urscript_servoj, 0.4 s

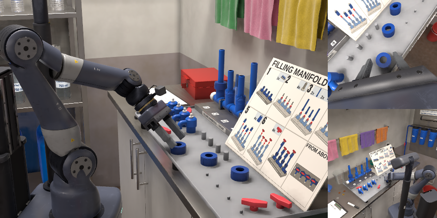R joints -42 -14 124 -48 53 81, 352 86 84, 68 -18 -71, -26 -97 0, 63. Torso joints 385. Base. Camera 473 -1126 580, -12 94 -31, 99 13 -1
servoj([-0.7315, -0.2418, 2.1645, -0.8343, 0.9188, 1.4181])
rq_move(110)
set_torso([0.385])
set_base([0.000, 0.000, 0.0000])

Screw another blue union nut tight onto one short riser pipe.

servoj([-0.7102, -0.2040, 2.1984, -0.8768, 0.8558, 1.4710])
